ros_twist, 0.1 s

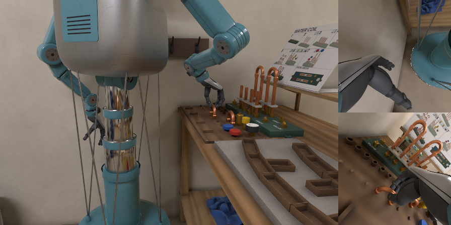R 329 -297 832, 0 0 -100, 61 -79 0, 11, tips 15 35 124, 21 61 124, 4 61 125. L 71 255 622, -52 0 -85, -85 0 52, 96, tips 15 12 123, 21 -106 124, 4 -106 125. Base. Camera -720 -690 1078, 83 50 -25, 52 -85 0

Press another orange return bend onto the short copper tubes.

right_twist: {linear: {x: 0.048, y: -0.021, z: 0.210}, angular: {x: 0.00, y: 0.00, z: 0.00}}
right_gripper: {position: 0.000}
right_thumb: {thumb_x: 0.000, thumb_y: 0.000, thumb_z: 0.000}
right_index: {index_x: 0.000, index_y: 0.000, index_z: 0.000}
right_middle: {middle_x: 0.000, middle_y: 0.000, middle_z: 0.000}
left_twist: {linear: {x: 0.000, y: 0.000, z: 0.000}, angular: {x: 0.00, y: 0.00, z: 0.00}}
left_gripper: {position: 0.096}
left_thumb: {thumb_x: 0.000, thumb_y: 0.000, thumb_z: 0.000}
left_index: {index_x: 0.000, index_y: 0.000, index_z: 0.000}
left_middle: {middle_x: 0.000, middle_y: 0.000, middle_z: 0.000}
cmd_vel: {linear: {x: 0.000, y: 0.000}, angular: {z: 0.00}}
